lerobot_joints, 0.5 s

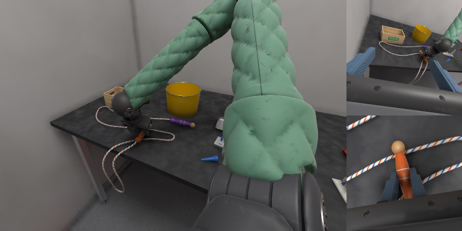R joints -27 129 11 137 80 -70 -40, 546 -440 21, 13 -42 -90, -95 -30 0, 23. L joints 63 16 -27 90 -76 80 -28, 830 -30 309, -10 -96 -26, -99 7 12, 110. Torso joints 477. Camera 115 -75 458, 50 -68 -53, -80 -59 1
{"right_j1.pos": -26.8, "right_j2.pos": 129.0, "right_j3.pos": 10.9, "right_j4.pos": 136.9, "right_j5.pos": 79.6, "right_j6.pos": -69.6, "right_j7.pos": -40.3, "right_grip.pos": 21, "left_j1.pos": 62.7, "left_j2.pos": 16.3, "left_j3.pos": -26.7, "left_j4.pos": 90.5, "left_j5.pos": -76.0, "left_j6.pos": 79.7, "left_j7.pos": -27.6, "left_grip.pos": 100, "t1.pos": 477.2}

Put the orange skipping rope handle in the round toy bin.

{"right_j1.pos": -19.5, "right_j2.pos": 127.9, "right_j3.pos": 9.3, "right_j4.pos": 136.5, "right_j5.pos": 84.3, "right_j6.pos": -71.9, "right_j7.pos": -46.1, "right_grip.pos": 0, "left_j1.pos": 62.7, "left_j2.pos": 16.4, "left_j3.pos": -26.7, "left_j4.pos": 90.6, "left_j5.pos": -76.0, "left_j6.pos": 79.6, "left_j7.pos": -27.5, "left_grip.pos": 100, "t1.pos": 477.3}
